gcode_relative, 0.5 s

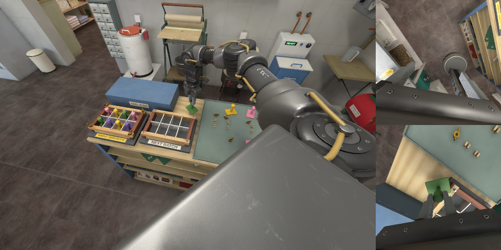R 611 -441 1006, 0 0 -100, -100 2 0, 24. L 415 481 1359, 0 0 -100, 0 -100 0, 110. Base. Head -36 53. Camera 111 -44 1607, 49 -36 -80, -59 -81 0

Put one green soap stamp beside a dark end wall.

T1 G91 G1 X18.3 Y129.7 Z0.1 A0.1 B0.0 C-23.0 S17.8
